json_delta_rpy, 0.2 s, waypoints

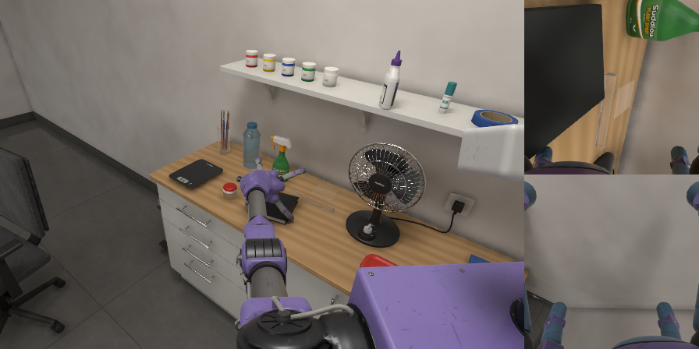R 466 -696 708, 60 -62 -50, -71 -70 1, 195, tips 0 -110 179, 109 0 179, 0 109 179, -109 0 179. L 955 143 96, 72 -38 -58, 69 44 57, 195, tips 0 136 159, 138 0 162, 0 -138 162, -138 0 162. Camera -145 312 883, 83 -8 -54, -8 -100 4

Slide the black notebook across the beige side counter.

{"right": {"position": {"x": 0.0, "y": 0.0, "z": -0.1}}, "left": {"position": {"x": 0.5, "y": -0.2, "z": -4.2}, "rotation": {"roll": 0.1, "pitch": -0.1, "yaw": 0.2}, "index": {"index_x": 0.4, "index_y": 0.0, "index_z": 0.2}, "middle": {"middle_x": 0.0, "middle_y": -0.4, "middle_z": 0.2}, "ring": {"ring_x": -0.4, "ring_y": 0.0, "ring_z": 0.2}}}
